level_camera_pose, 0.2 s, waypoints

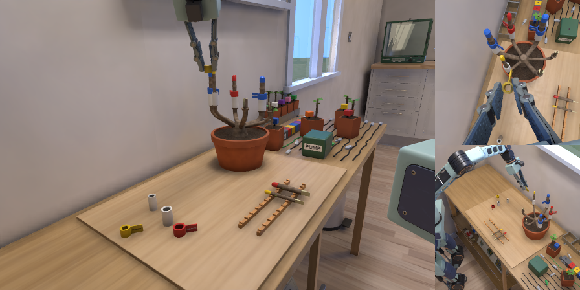R -27 33 745, 8 88 48, 99 -1 -16, 21. Camera 376, -1 33 94, 100 4 0
R493508436508588548599499484021

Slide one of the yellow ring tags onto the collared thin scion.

R496502443509587548599500483017
